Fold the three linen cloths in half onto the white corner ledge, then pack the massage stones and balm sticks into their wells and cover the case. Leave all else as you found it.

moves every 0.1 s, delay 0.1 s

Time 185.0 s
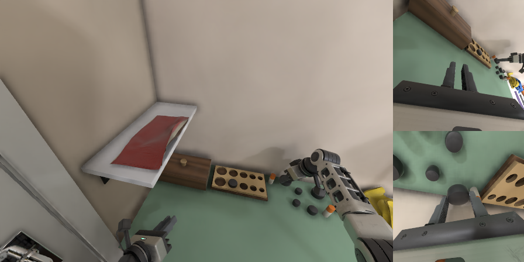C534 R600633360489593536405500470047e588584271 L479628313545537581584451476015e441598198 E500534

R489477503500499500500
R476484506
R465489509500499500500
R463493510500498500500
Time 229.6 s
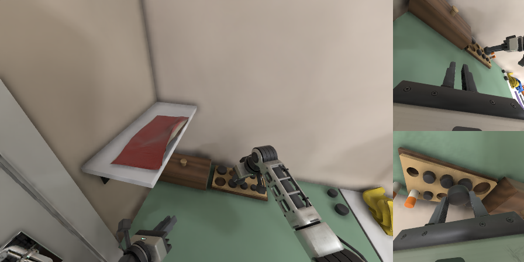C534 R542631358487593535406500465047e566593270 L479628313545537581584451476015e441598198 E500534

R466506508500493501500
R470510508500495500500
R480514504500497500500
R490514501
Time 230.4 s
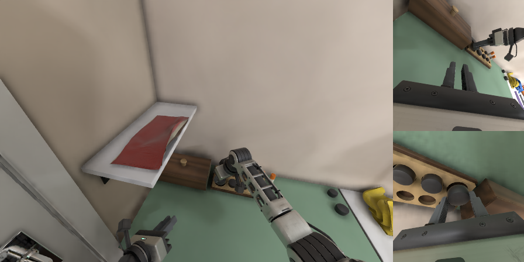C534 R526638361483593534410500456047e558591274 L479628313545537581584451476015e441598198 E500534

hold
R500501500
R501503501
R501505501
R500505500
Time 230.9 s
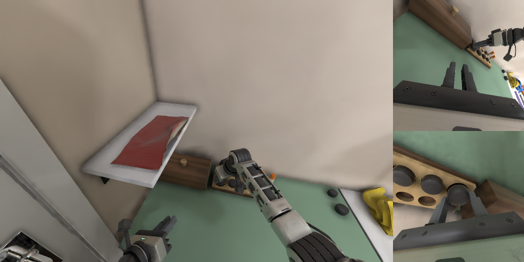C534 R527640361483593534410500456047e558591274 L479628313545537581584451476015e441598198 E500534

R499504500
R500504500
R500504500
R500503500
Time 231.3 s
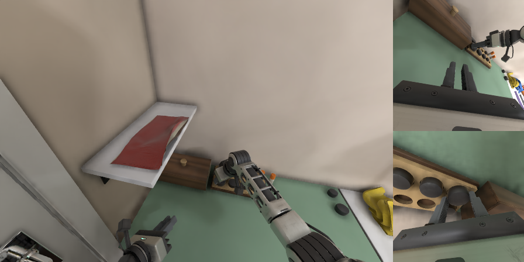C534 R526641361483593534410500456047e558591274 L479628313545537581584451476015e441598198 E500534

hold
R500500500500500500510
R500500500500500500508
hold
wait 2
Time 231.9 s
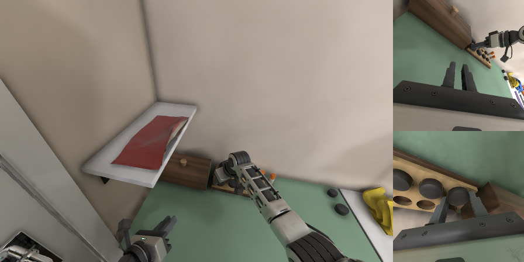C534 R526642362483593534410500456055e558591274 L479628313545537581584451476015e441598198 E500534

hold
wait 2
R500491500
R502483499
R509480498500503500500
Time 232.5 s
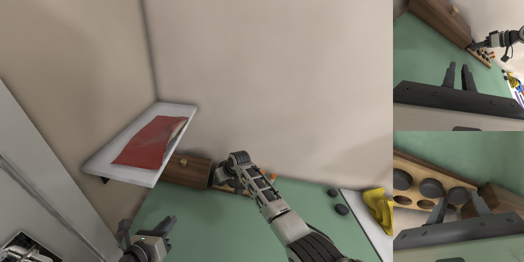C534 R526639362483593534410500456055e558591274 L479628313545537581584451476015e441598198 E500534

R519482495500506500500
R530487492501508500500
R537492491501509499500
R538496491501509499500
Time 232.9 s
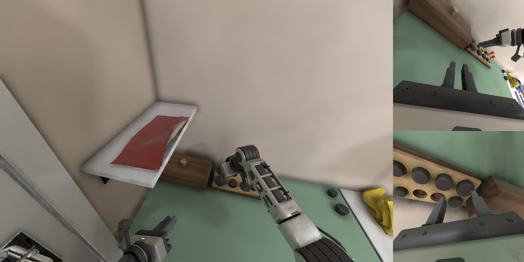C534 R539632358488592536406501466055e565593270 L479628313545537581584451476015e440598198 E500534

R537499491501509500500
R536500491501510500500
R537500491501510500500e511505485
R537500490501510500500
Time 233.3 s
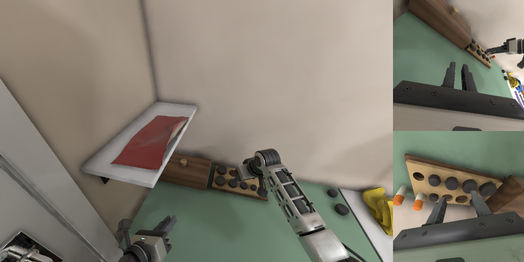C534 R553632355492592539402501479055e572596263 L479628313545537581584451476015e440598198 E500534

R537500490501510500500
R537500491501510500500
R537500491501509500500
R537500490501509499500
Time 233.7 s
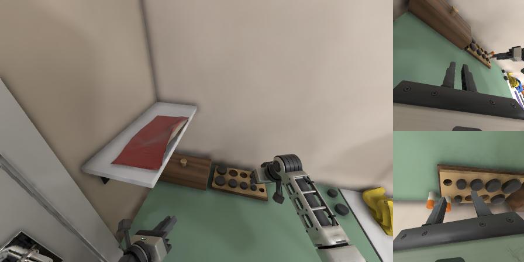C534 R571632350499591542400501495055e577597257 L479628313545537581584451476015e440598198 E500534

R538500490501510499500
R538500491501510500500
R538500490500510500500
R538500490500510500500
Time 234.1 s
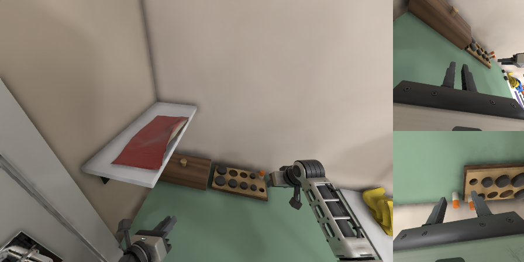C534 R586631346505590543400501508055e583596252 L479628313545537581584451476015e440598198 E500534

R537500490501510500500
R537500490501510499500
R537500490501510499500
R537500491501510500500
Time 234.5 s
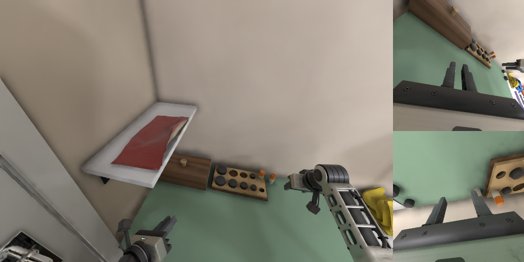C534 R602631342512590542403502523055e587596248 L479628313545537581584451476015e440598198 E500534

R536500490501509500500
R536500490501509500500
R536500491501510500500
R536499491501510499500
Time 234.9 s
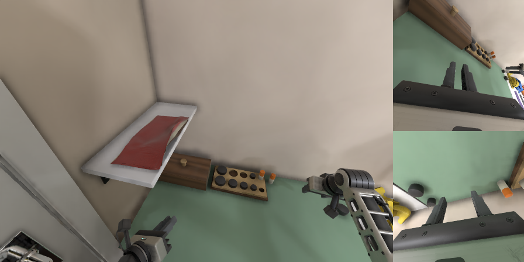C534 R620631337518589541408501539055e591594246 L479628313545537581584451476015e441598198 E500534

R535500490501510499500
R535502490501509500500
R535505490501508500500
R533512491501507499500
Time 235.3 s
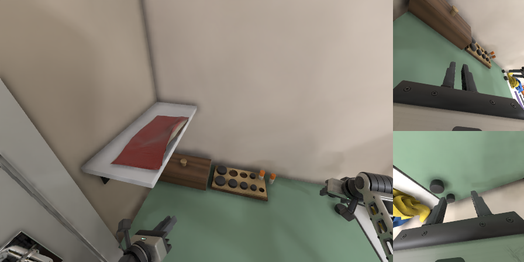C534 R634632334523589540413500550055e595592245 L479628313545537581584451476015e441598198 E500534

R529518492500505499500
R518520495500503500500
R508518498
R502515499
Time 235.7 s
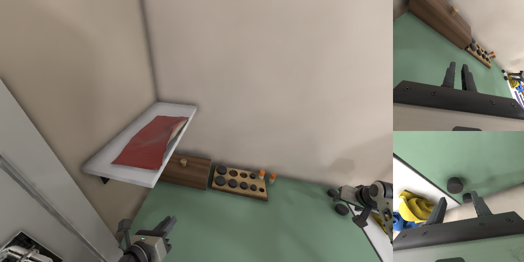C534 R644641331526588539417500555055e596591246 L479628313545537581584451476015e440598198 E500534

R501512500
R501510500
R501507500
hold
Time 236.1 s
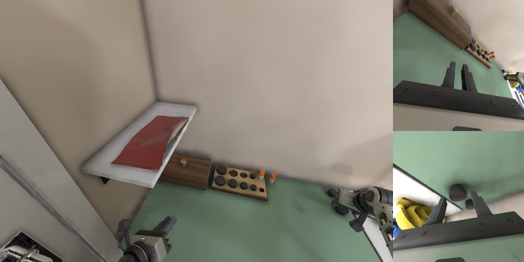C534 R645645331526588539417500555055e595591247 L479628313545537581584451476015e441598198 E500534

hold
R500500500500500500495
hold
hold
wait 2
